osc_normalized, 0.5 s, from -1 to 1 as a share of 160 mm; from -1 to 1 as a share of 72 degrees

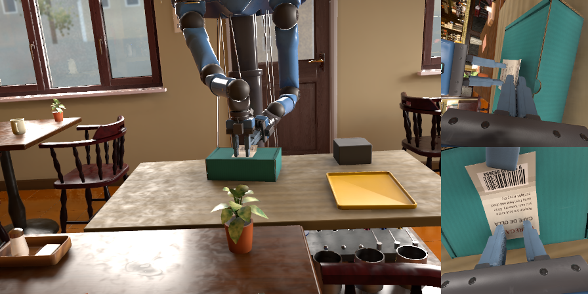R 624 55 93, 0 0 -100, 9 100 0, 30. L 525 71 100, 82 -43 -39, -41 4 -91, 6. Base. Camera 1975 231 484, -95 -18 -26, -16 98 -7

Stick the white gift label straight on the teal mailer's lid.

[-0.081, 0.008, 0.053, 0.000, 0.000, 0.000, 0.36, -0.135, 0.323, 0.129, 0.009, 0.066, 0.001, 0.02, 0.000, 0.000, 0.000]
